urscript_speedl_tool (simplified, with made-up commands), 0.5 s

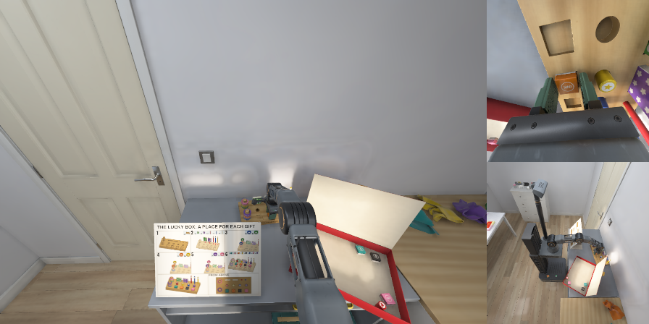R 159 756 638, 0 100 0, -16 0 99, 39. Base. Camera 807, 0 53 85, 100 0 0

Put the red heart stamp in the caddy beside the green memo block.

speedl(in_tool([-0.081, -0.105, -0.090, 0.13, 0.00, 0.58]), a=5)
rq_move(163)
set_base([0.000, 0.000, 0.000])
